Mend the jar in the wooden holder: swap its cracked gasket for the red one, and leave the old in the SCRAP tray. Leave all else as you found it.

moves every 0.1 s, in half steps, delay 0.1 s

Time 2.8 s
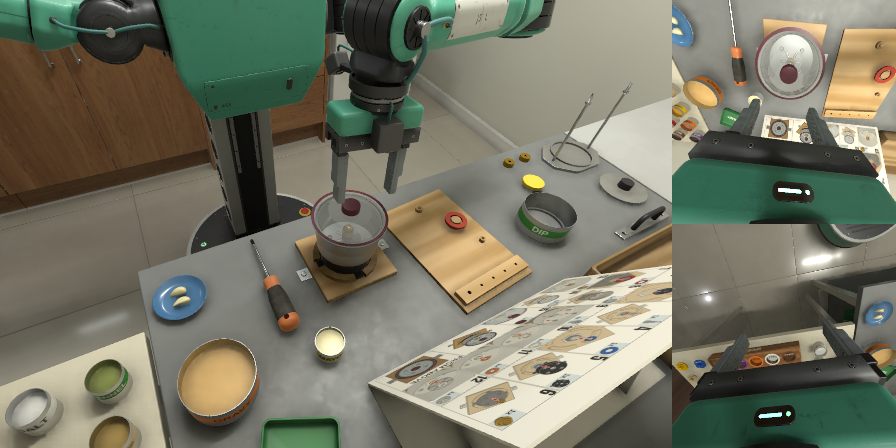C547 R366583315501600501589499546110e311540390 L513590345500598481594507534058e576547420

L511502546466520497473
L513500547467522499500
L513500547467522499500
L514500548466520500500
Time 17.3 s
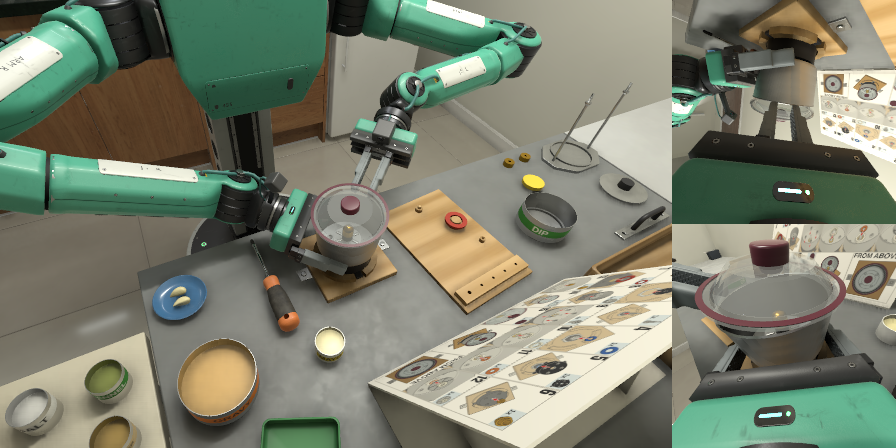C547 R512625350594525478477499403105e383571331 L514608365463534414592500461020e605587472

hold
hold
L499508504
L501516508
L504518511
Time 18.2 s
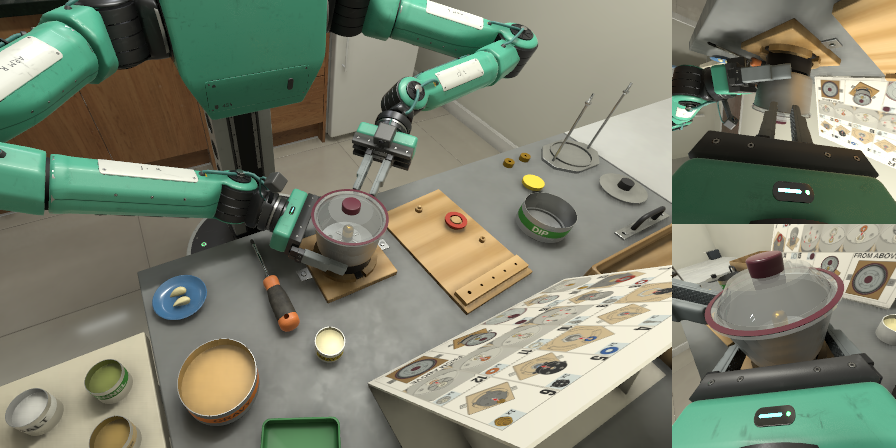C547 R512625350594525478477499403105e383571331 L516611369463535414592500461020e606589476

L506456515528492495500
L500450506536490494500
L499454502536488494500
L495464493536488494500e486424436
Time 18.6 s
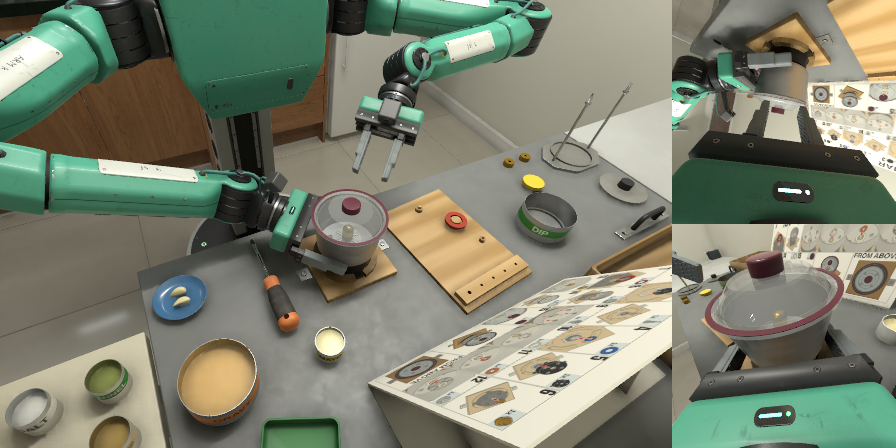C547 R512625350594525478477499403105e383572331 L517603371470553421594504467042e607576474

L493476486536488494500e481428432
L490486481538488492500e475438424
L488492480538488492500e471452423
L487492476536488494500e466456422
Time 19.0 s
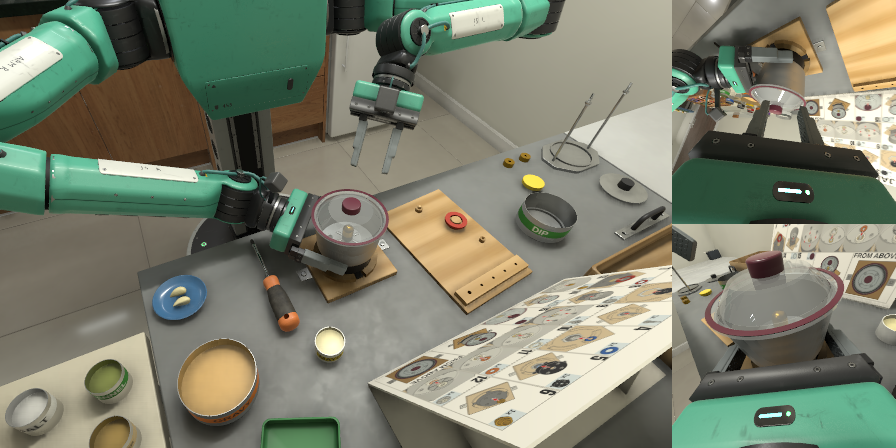C547 R512625350594525478477499403105e383572331 L516599368480574436597507478042e603561460

L486496473536488494500e464458425
L485496472536490494500
L485496472536490494500
L486494473535488493500
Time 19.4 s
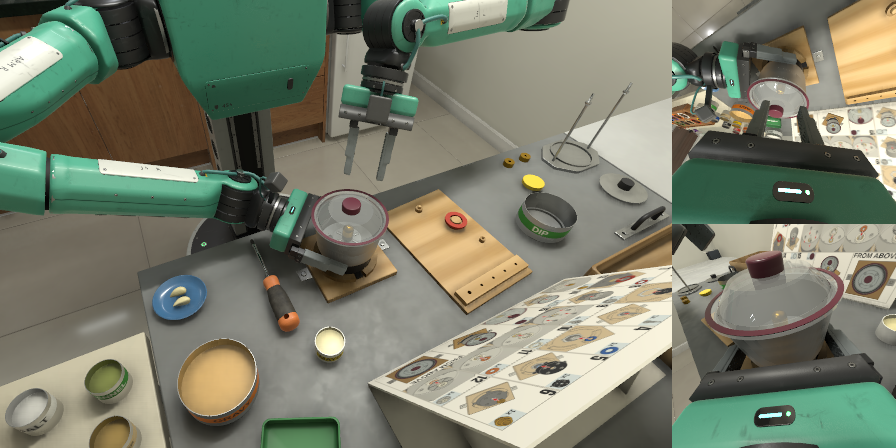C547 R512625350594525477477499403105e383571331 L513598362488589457599507487042e595552444

L486494473535488493500
L486492473535488493500
L485492474536488494500
L485492474536488494500
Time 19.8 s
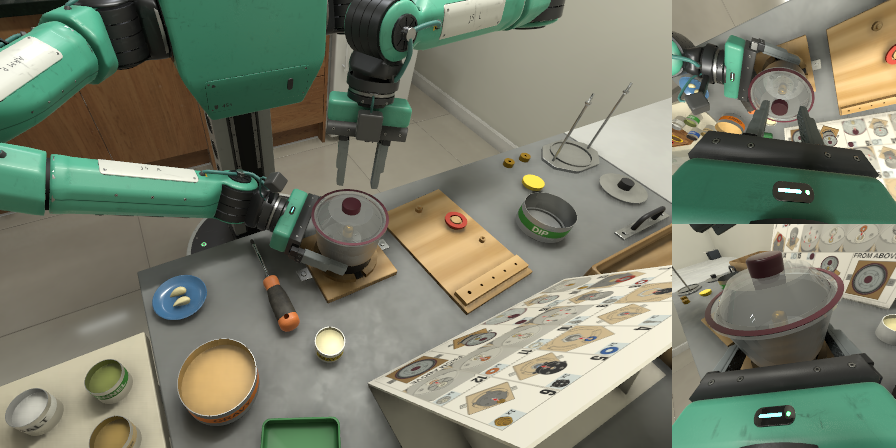C547 R512625350594525477477499403105e383571331 L510597356496598481600504498042e584546429

L488494477532488493500
L493496486519494495500
hold
L500498503
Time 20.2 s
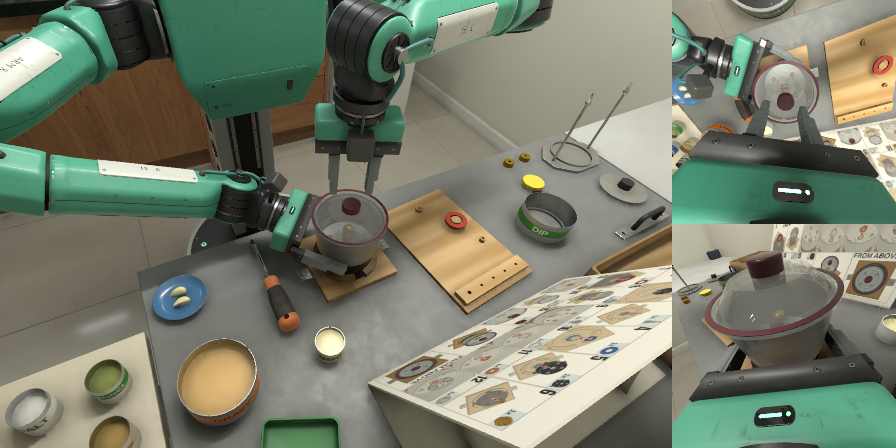C547 R512625350594525478477499403105e383571331 L508596352500600500600500504042e574544419

hold
L500502500
L503520500
L506540500e504520495
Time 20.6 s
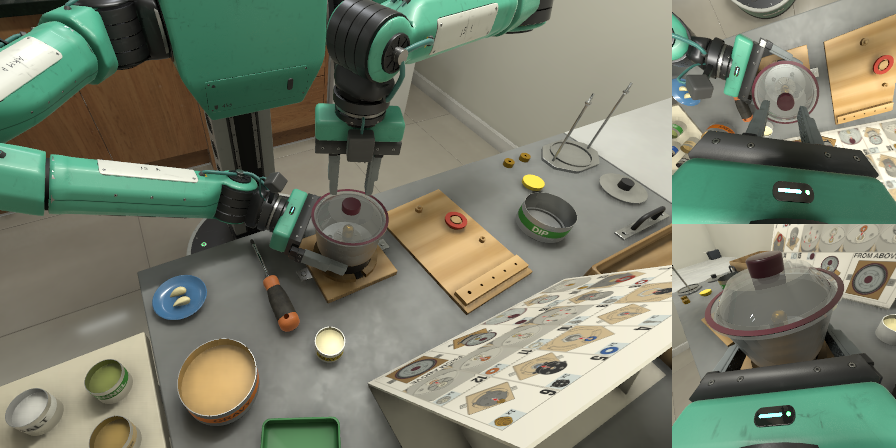C547 R512625350594525478477499403105e383571331 L508596352500600500600500504042e574544418

L503542500e504516498
L502530501
L500514503
hold
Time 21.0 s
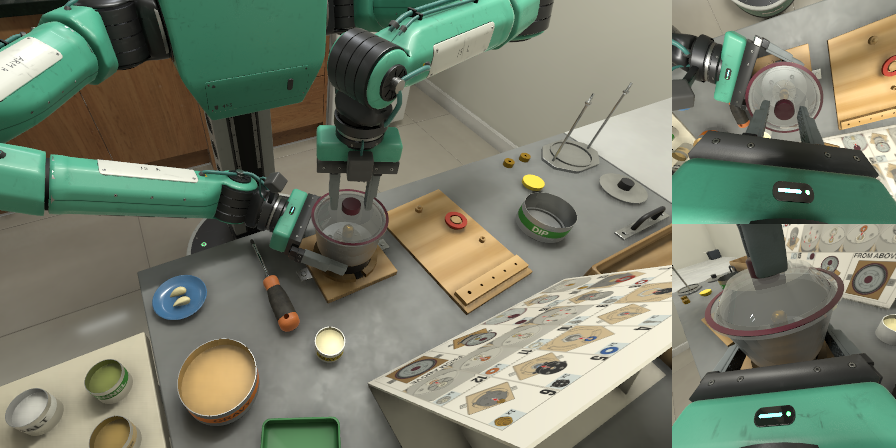C547 R512625350594525478477499403105e383571331 L509604352500600500600500504042e574547418

hold
L499498502500498500497
hold
L500498500500500500497
L502500501500500500497
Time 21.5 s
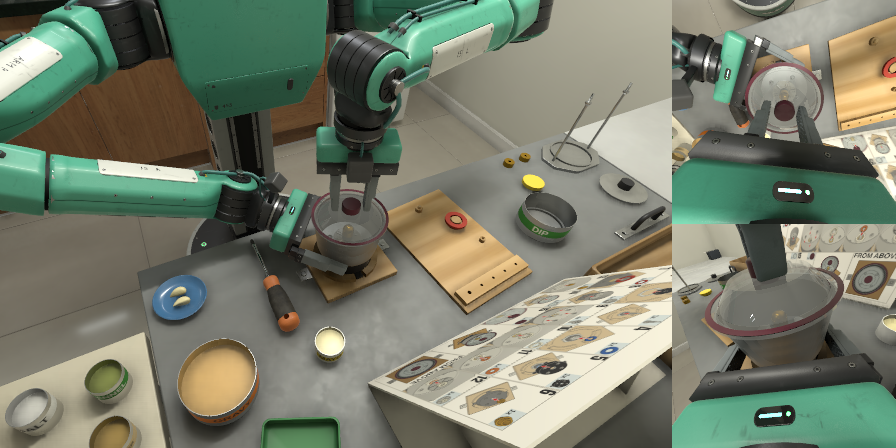C547 R512625350594525478477499403105e383571331 L508604352500600500600500505039e574548418

L500500503500500500497
L500498503500500500497
L499498502500500500497
L499498502500500500497
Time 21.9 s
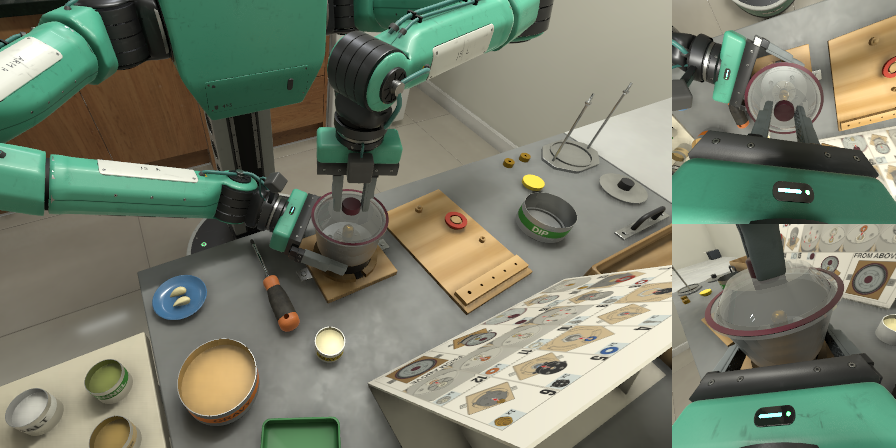C547 R512625350594525478477499403105e383571331 L509604352500600500600500505033e574548418

L499500502500500500497
L500498503500500500497
hold
L499498502500500500497
hold
L500500503500500500497
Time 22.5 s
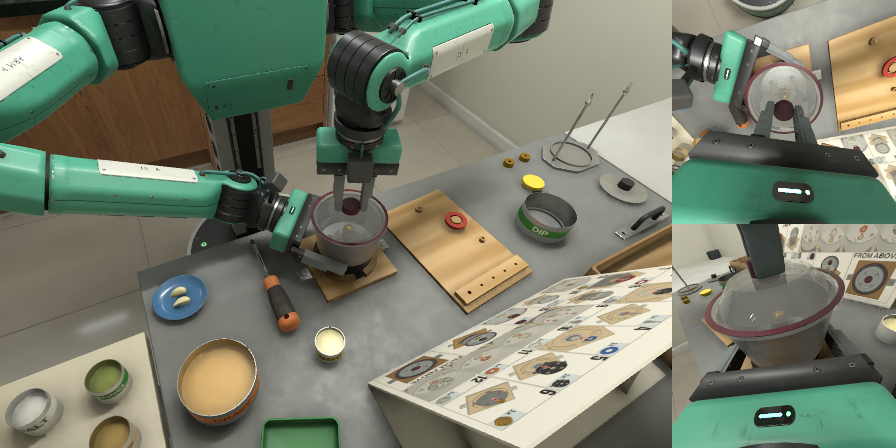C547 R512625350594525478477499403105e383571331 L508604352500600500600500505028e574548418

hold
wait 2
L499490502
L499478502
L499468502
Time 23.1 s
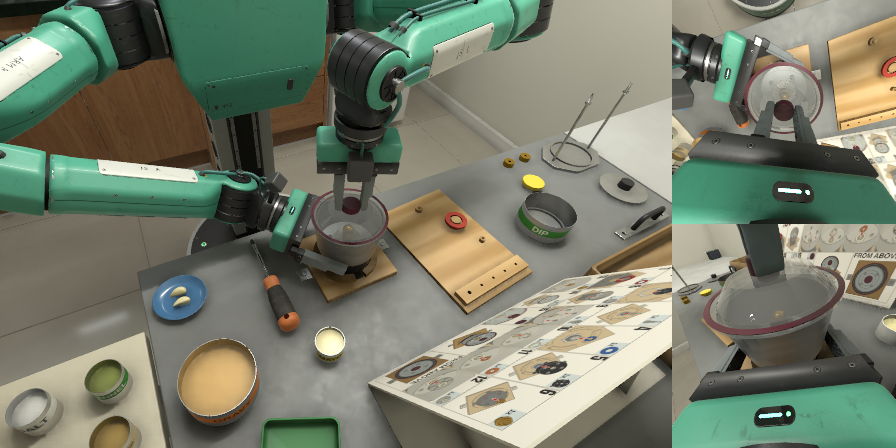C547 R512625350594525478477499403105e383571331 L508603351500600500600500505028e574547418

L507466501
L543474502500494500500
L580482504500486500500
L605490505499480502500e547502550
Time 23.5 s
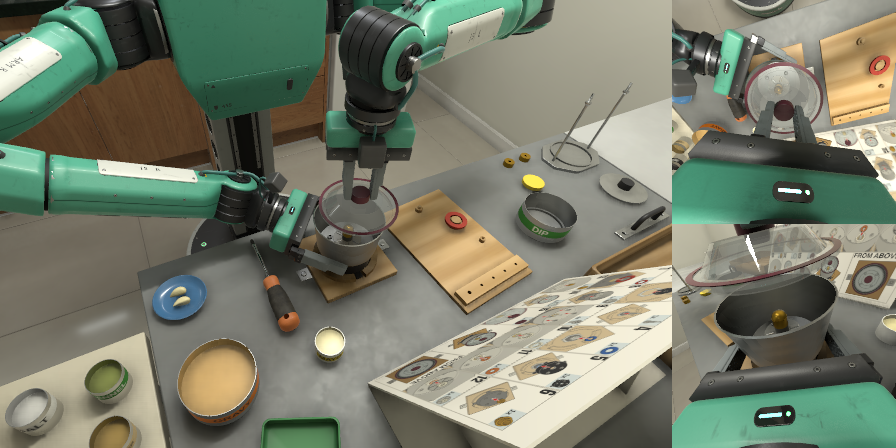C547 R512625350594525478477499403105e383571331 L514598351500600500600500508028e575545420

L611496505499480502500
L611500505500480500500
L607502504501480498500
L594508503501480498500
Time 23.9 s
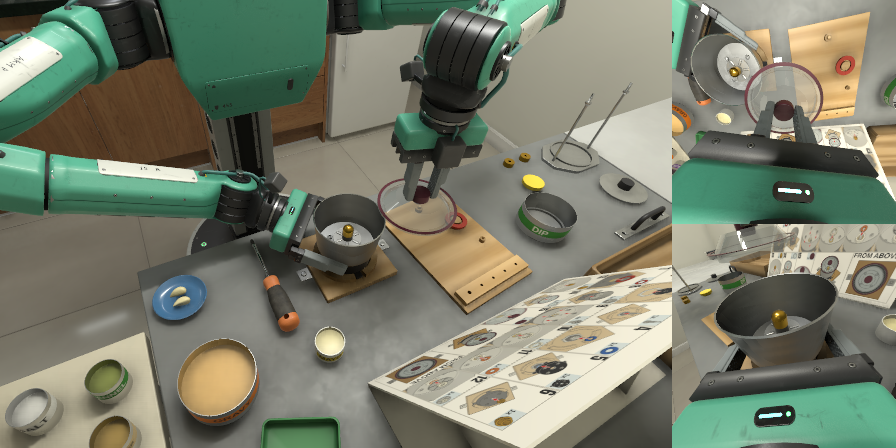C547 R512625350594525478477499403105e383571331 L534597352499600500598501521028e585547431

L580520504500480500500e524512531
L567542504498480499500
L554566504498480499500
L530590502500480500500
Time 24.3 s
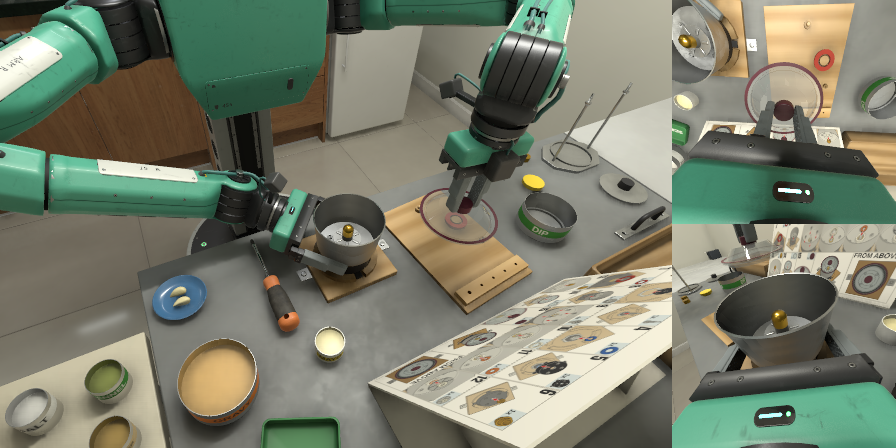C547 R512625350594525478477499403105e383571331 L554604352500600500593500537028e591550438

L510596501500482500500e505542494
L499564502501488498500
L499522502
hold
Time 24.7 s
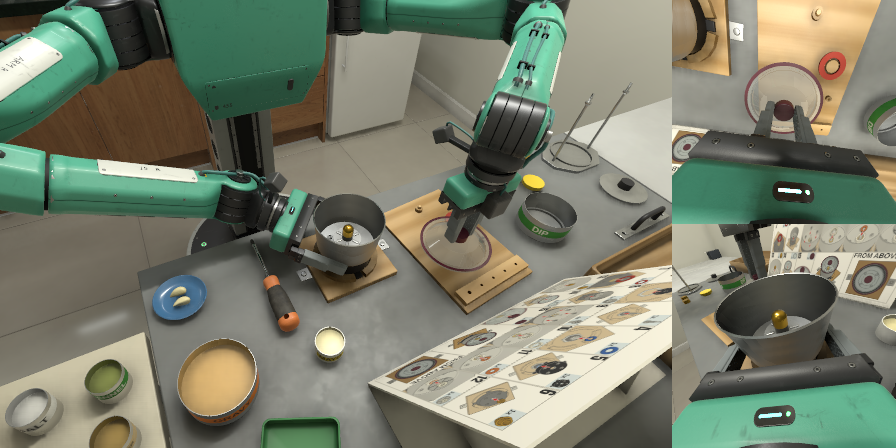C547 R512625350594525478477499403105e383571331 L556620352500600500588500547028e593558438

hold
hold
L496526507
L494552513
L495552512
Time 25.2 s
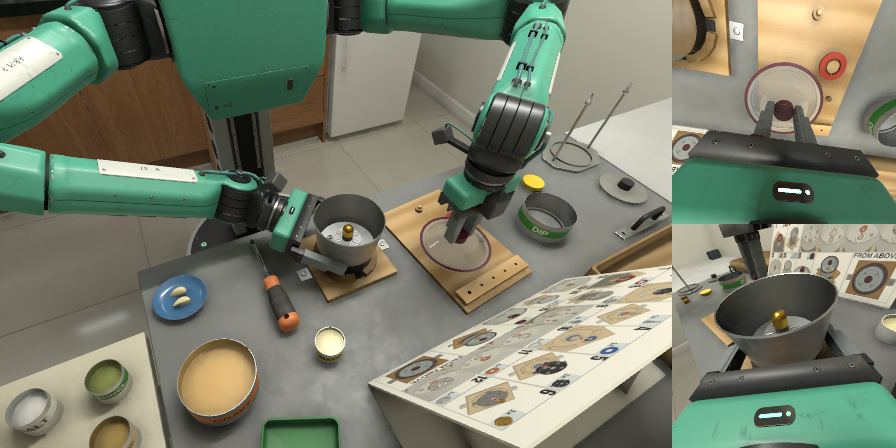C547 R512625350594525478477499403105e383571331 L556620352500600500588500547028e593558438

L496532505
L499514502
L499504502497500500514
hold
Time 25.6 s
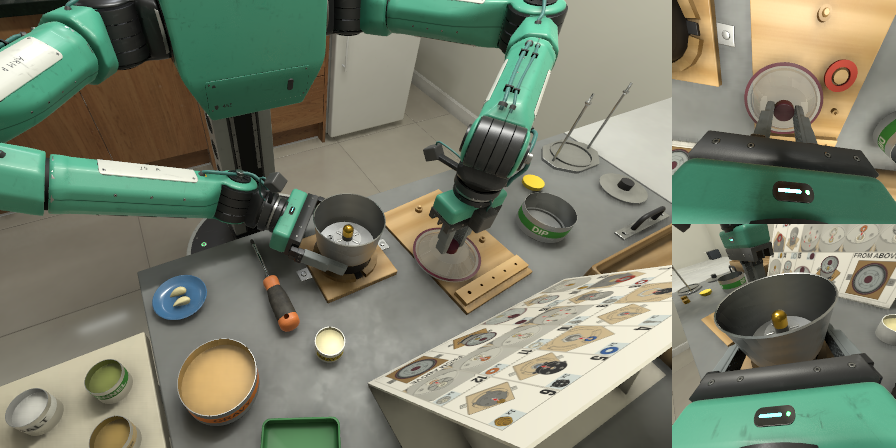C547 R512625350594525478477499403105e383571331 L556629354500600500589500547028e594562438

L499502502500500500500
hold
hold
hold
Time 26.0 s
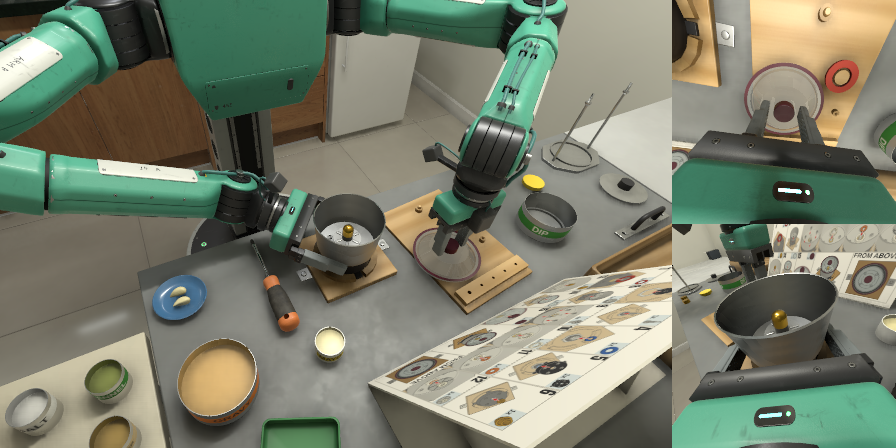C547 R512625350594525478477499403105e383571331 L555630354500600500589500547042e594563439

hold
L500478503
L500454503e497476500
L500424500e496464502
L497408500e493460499
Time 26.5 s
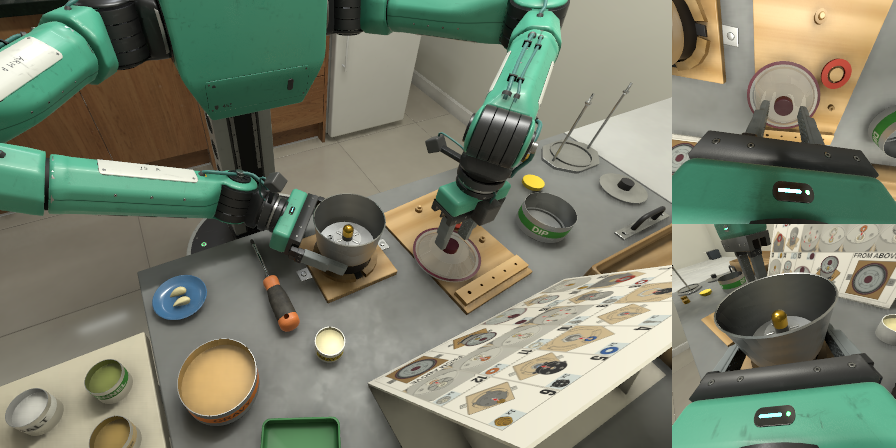C547 R512625350594525478477499403105e383571331 L556624354500600500589500547042e594560439

L482410500e490464494
L464426499500504500497e485466487
L447448497500514500500
L433470496500522500497
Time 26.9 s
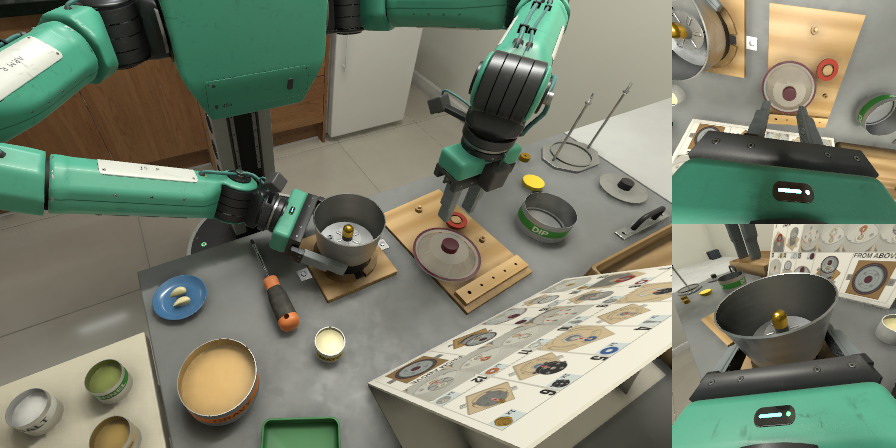C547 R512625350594525478477499403105e383571331 L552608354500600499589500546040e592552439

L417486496500526500500
L405494495500528500497
L399498496502528501500e462494449
L399500496502528501497e457492448
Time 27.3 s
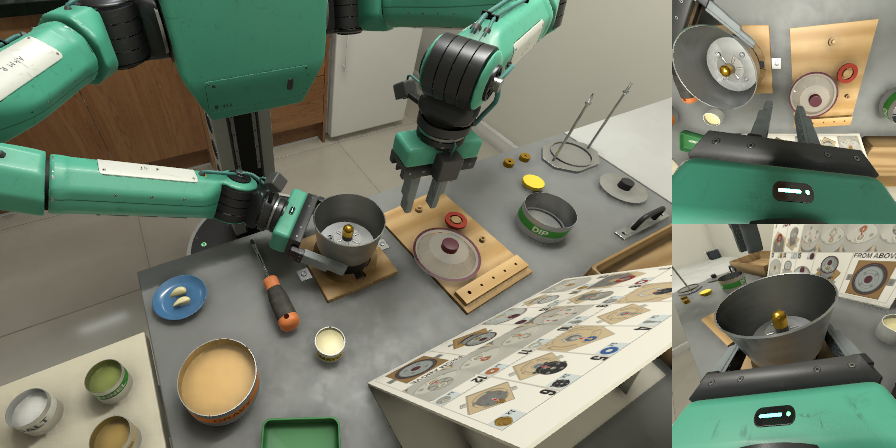C547 R512625350594525478477499403105e383571331 L535604353500600499596500529034e587550431

L402500496500528500500e454494449
L407504495500528500496e456504450
L430522496500526500500e465510460
L454540498499530502500
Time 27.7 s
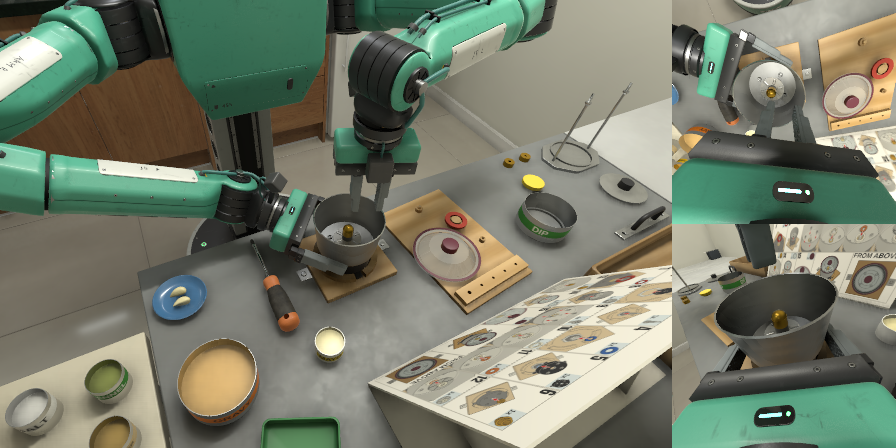C547 R512625350594525478477499403105e383571331 L513605351500600500600500506027e578548421

L479532500499556502500
L494510500500586500500
L500500503500602500500e500518494
L500498503500604500500
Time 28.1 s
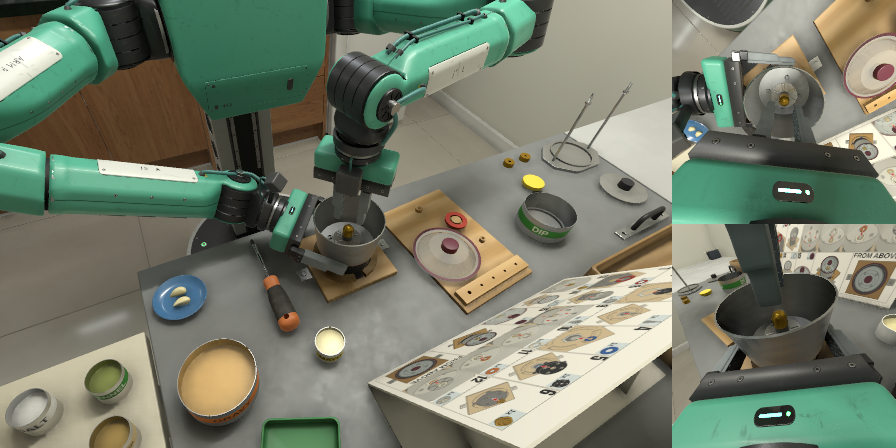C547 R512625350594525478477499403105e383571331 L508610351500600500591500459027e575553417

L500498503500604500500e503512500
L502498501500604500500
L502498501500606500500
L502500501500604500500e501512498
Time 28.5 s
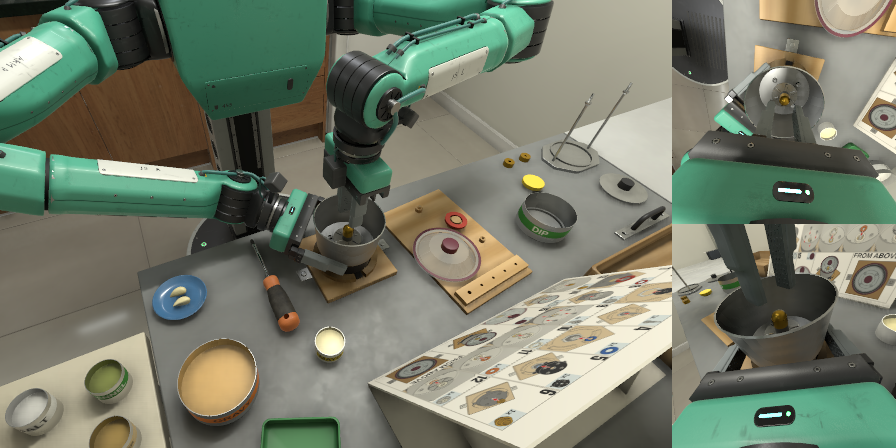C547 R512625350594525478477499403105e383571331 L509610351500600500538500407027e575555416

L499500502500604500500
L499498502500606500500
L499498502500606500500e500512497
L502498501499604502500
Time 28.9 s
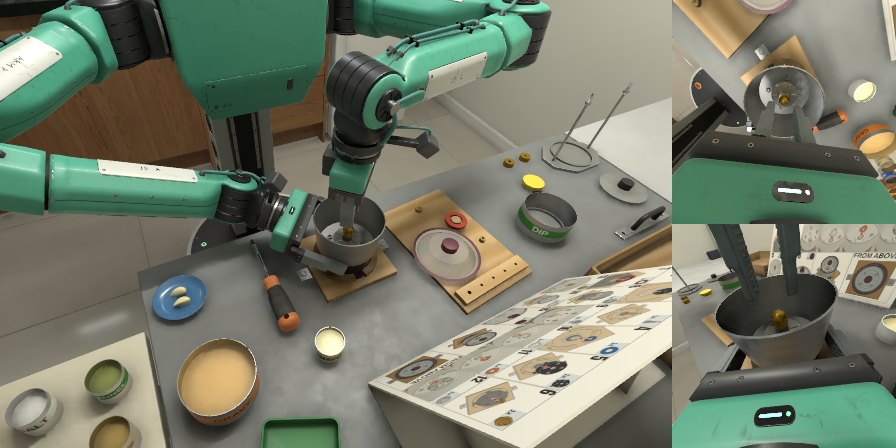C547 R512625350594525478477499403105e383571331 L508610351500600501472501404027e575558416

L500498503500604500500
L500500503500606500500e498512496
L499500502500606500500
L502498501500598500500
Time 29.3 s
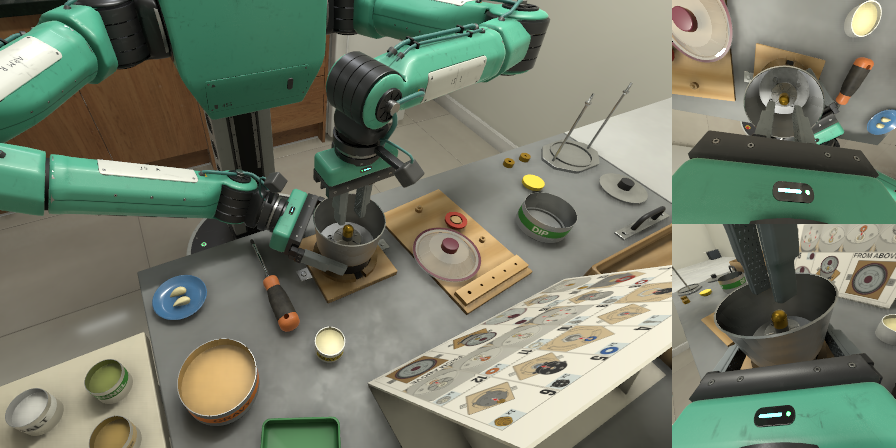C547 R512625350594525478477499403105e383571331 L508610351500600501413500451027e576560416

L500498503500562500500e500504500
hold
hold
L500498500
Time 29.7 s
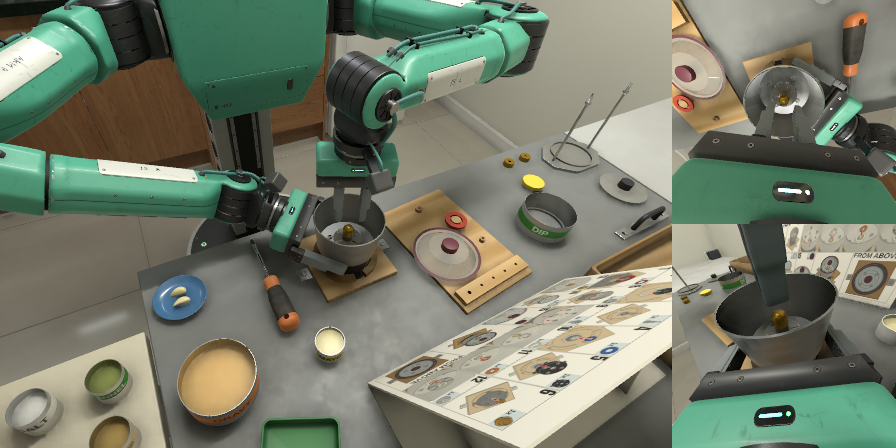C547 R512625350594525478477499403105e383571331 L508610351500600500400500495027e576561416

L500504500
L500524500
L502542501
L502544501
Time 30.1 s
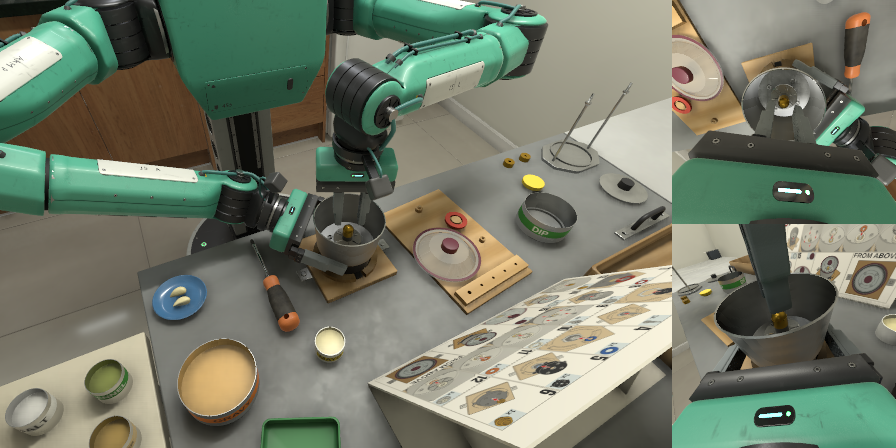C547 R512625350594525478477499403105e383571331 L509613351500600500400500495027e576562415

L502532501
L500516503
hold
hold
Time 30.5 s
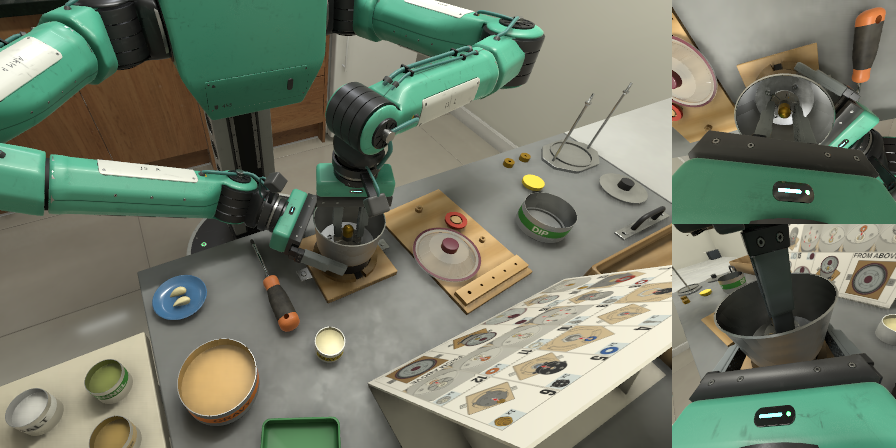C547 R512625350594525478477499403105e383571331 L509619351500600501400500495027e576566415

L500498500499502502473
hold
L502498501500500500500
hold
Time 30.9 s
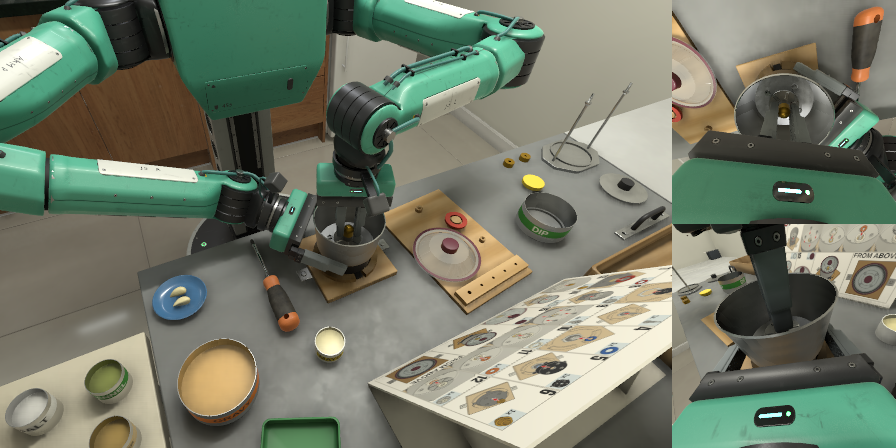C547 R512625350594525478477499403105e383571331 L509619351500600500400500495017e576567416

hold
R499506502 L500492503
R499510502 L500488503
R499514502 L500484500
R499516502 L500478500
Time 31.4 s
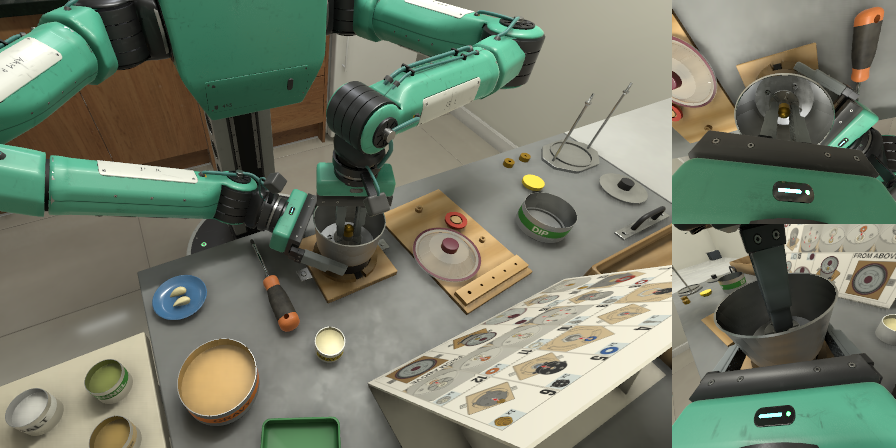C547 R512625350594524478477500403105e383572331 L509619351500600500400500495017e576566416

R499516502
L500482503498492499500
L500482503498456499500e497488497
L499482502500416500500e499482502
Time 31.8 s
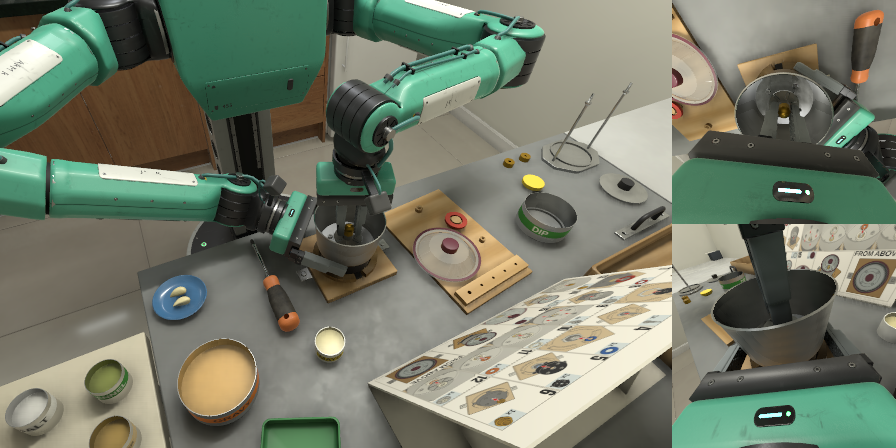C547 R512626350595524478478500403104e382573331 L509618351500600500401500490017e576566415

L499484502500396500500e499482502
L499486502498392499500
L502486501498392499500
L500486503500392500500
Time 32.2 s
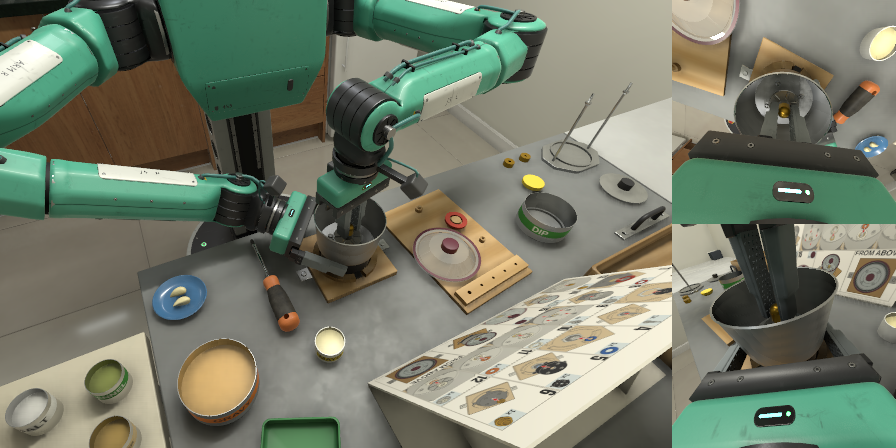C547 R512626350595524479478500402104e382573331 L509618351500600500434500425017e576564416

L500486503500394500500e497488497
R499510502500502503490 L499486502500400500500e499480502
L499486502500434500500e499486502
hold
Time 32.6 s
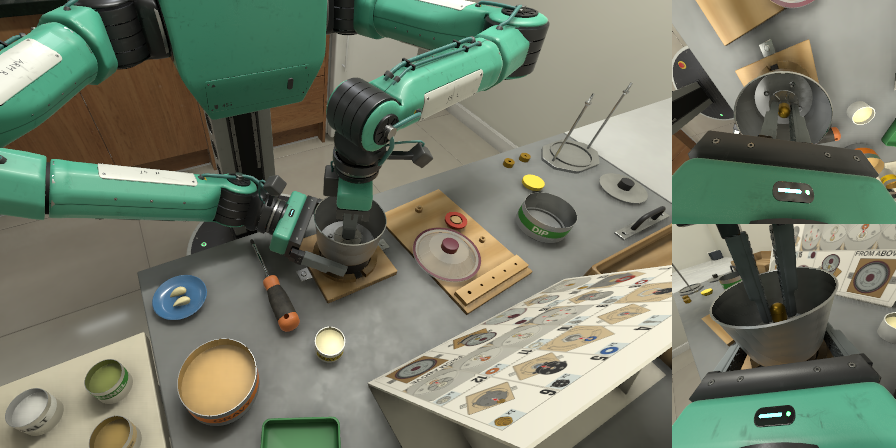C547 R512626350595524479478500402103e382573331 L509618351500600500500500400017e576562416

R500508500
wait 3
L499492502
L499498502
L499504502
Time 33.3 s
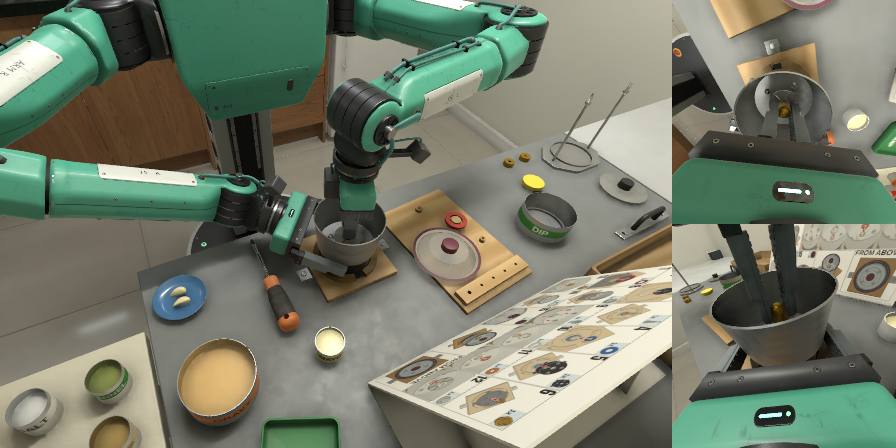C547 R512626350595524479478500402103e382573331 L509618351500600501505501400017e576562416

L502508501500506500500
L502510501500544500500
L502510501500584500500
L502510501500604500500e498514496
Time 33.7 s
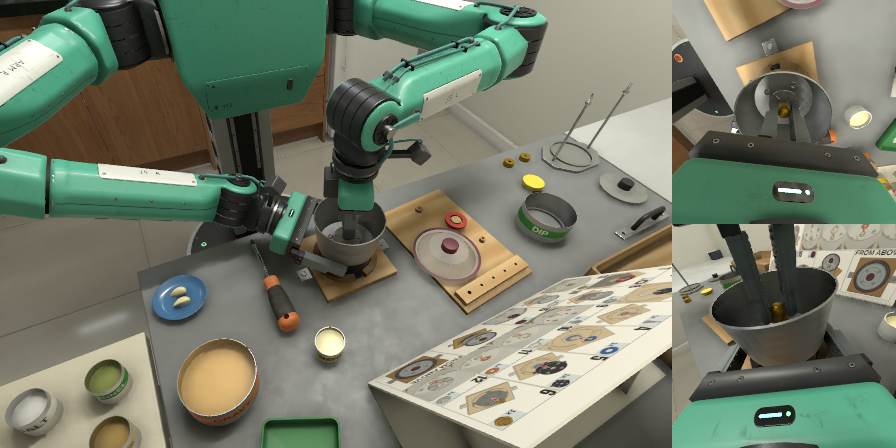C547 R512626350595524479478500402103e382573331 L509618351500600500500500400017e576563416

L499510502500608500500e500510497
L499508502500610500500e500508500
L500506503500610500500e502508501
L500506503500610500500
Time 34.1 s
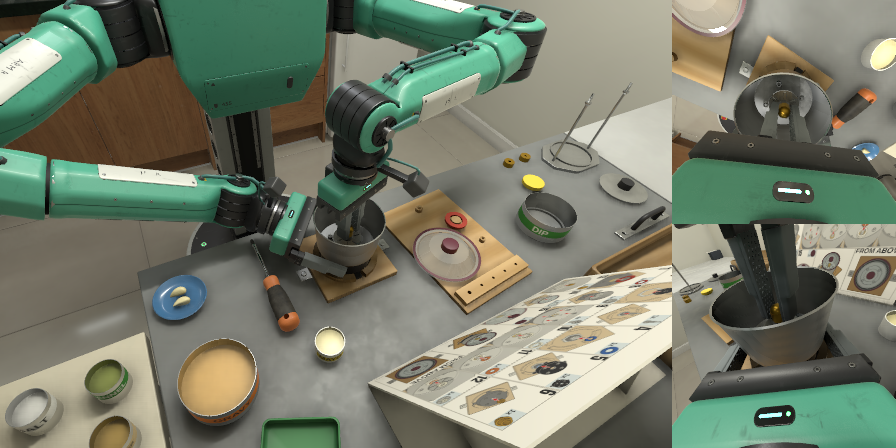C547 R512627350595524479478501402103e382574331 L509618351500600500433500426017e576564415

L502504504502604501500
R500506500 L502500504502568501500
R500508500 L502494504
R500510500 L500490503
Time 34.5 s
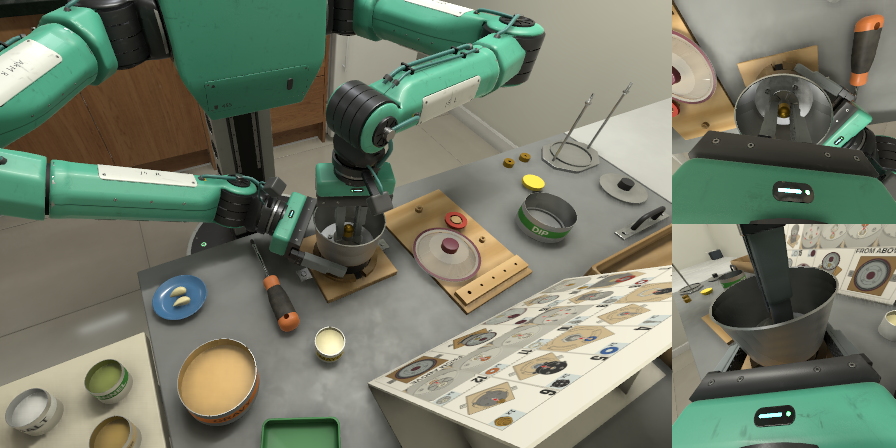C547 R512627350595524479478500402103e382573331 L509618351500600500400500490018e576566415

L500484503
L500480503
L500476503
L500474503498500499500
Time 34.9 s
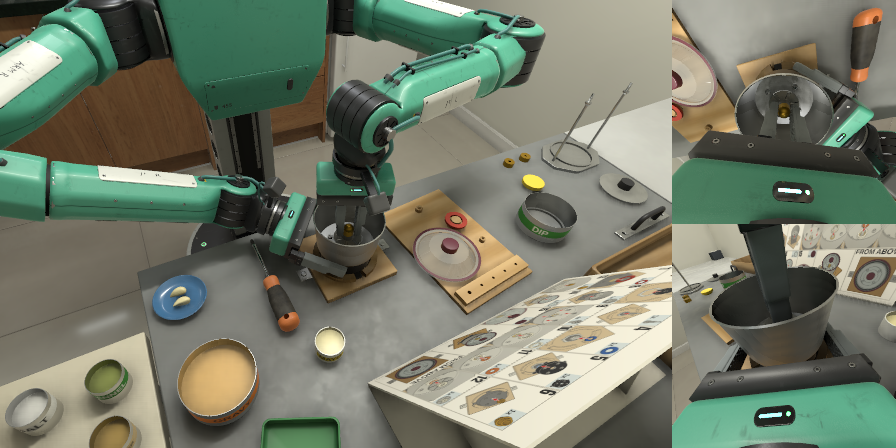C547 R512627350595524479478500402103e382574331 L509618351500600501400500495018e576566416

L500476503498492499500
L499480502500456500500e499482502
L500482500500416500500
L500482500500398500500
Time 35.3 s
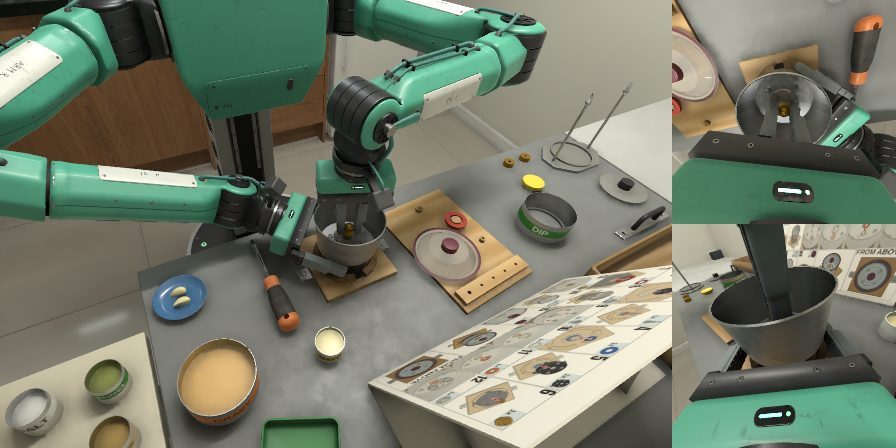C547 R512627350595524479479500402103e382574331 L509617351500600500401500490018e576564416

L500484503500394500500
L500486503498390499500e497488497
L500486503500392500500e499480502
L500486503500392500500
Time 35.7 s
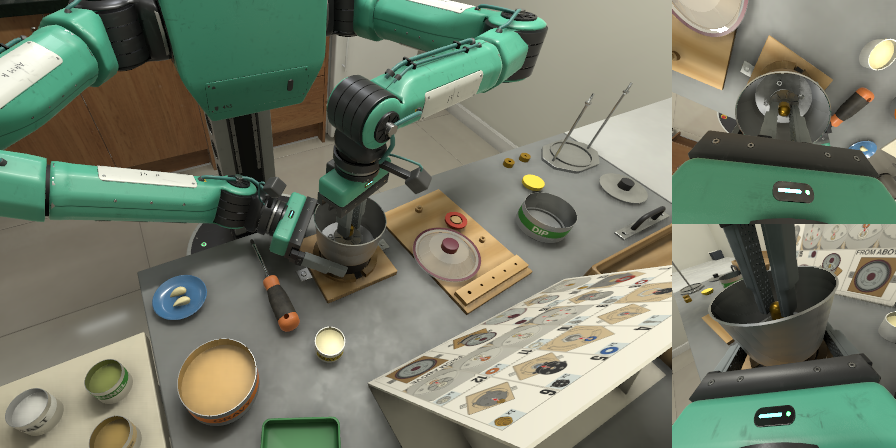C547 R512627350595524479479500402103e382574331 L509617351500600500441500419017e576563416

L499486502500398500500
L499486502500436500500
L499486502500476500500
hold
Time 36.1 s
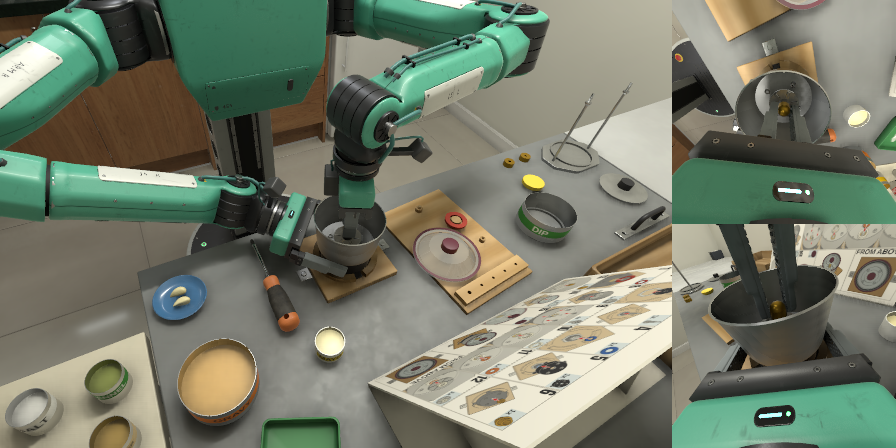C547 R512627350595524479479500402103e382574331 L509617351500600500503500400017e576561416

hold
L499492502
L499496502
L499502502
L500508500
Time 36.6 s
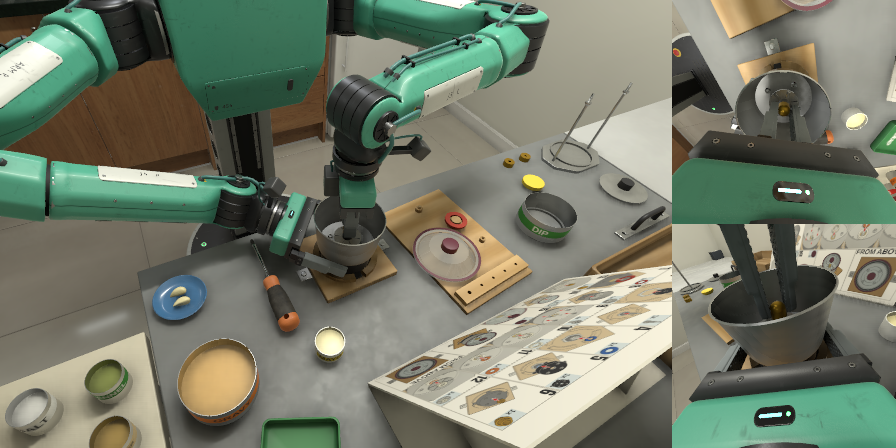C547 R512627350595524479479500402103e382574331 L509617351500600500505500400017e576561416

L500512500
L502516501
L502518501
L500518500500492500500
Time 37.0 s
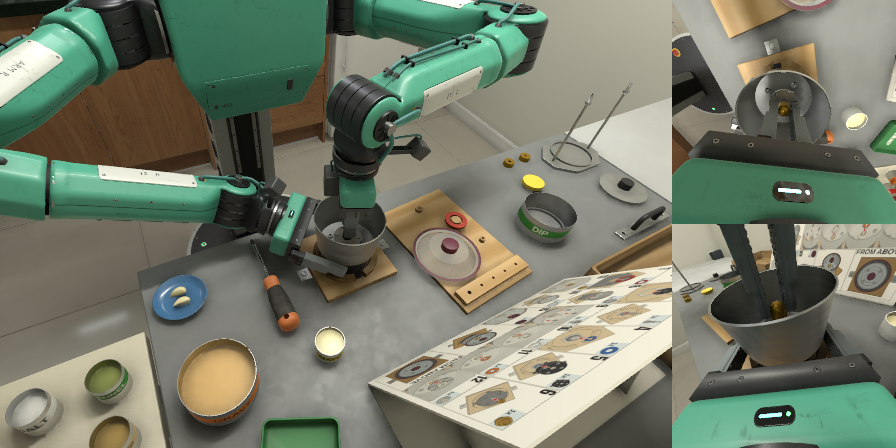C547 R512627350595524479479500402103e382574331 L509617351500600500505500400017e576562416

L500518500500456500500e500500500
L500518500500418500500
L500518500500398500500
L500518500500392500500
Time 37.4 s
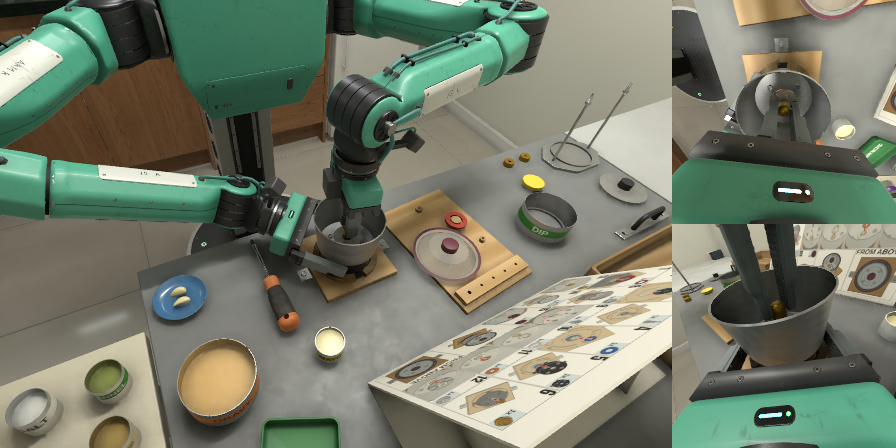C547 R512627350595524479479500402103e382574331 L509617351500600500525500403018e576560416

L500518500500392500500e500498500
L500518500500392500500e500498500
L500518500500392500500e500498500
L500518500500392500500e498498499
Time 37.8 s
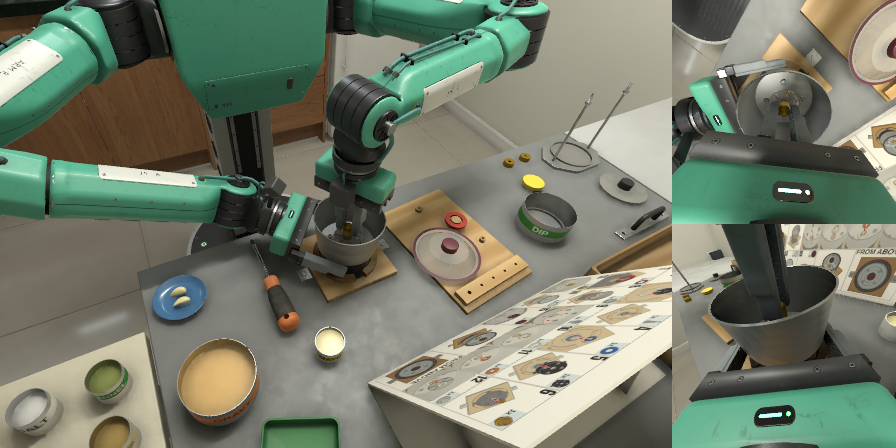C547 R512627350595524479479500402103e382574331 L509617351500600500585500448018e576559416

L500518500500394500500e498500499
L500518500500392500500e498500499
L503518500500392500500e498500499
L503518500500394500500e497498497
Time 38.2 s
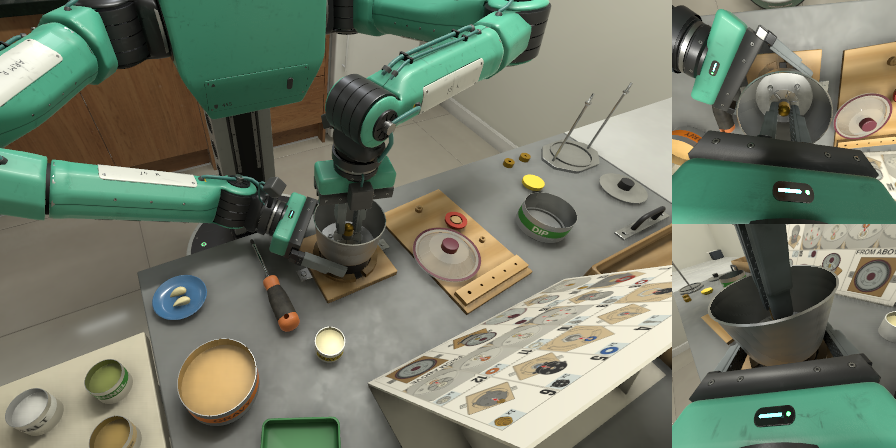C547 R512627350595524479479500402103e382574331 L508617351500600500595500532018e575557416

L503518500500394500500e497498497
L503518500500392500500e497498497
L503518500500392500500e499492502
L502518501500392500500
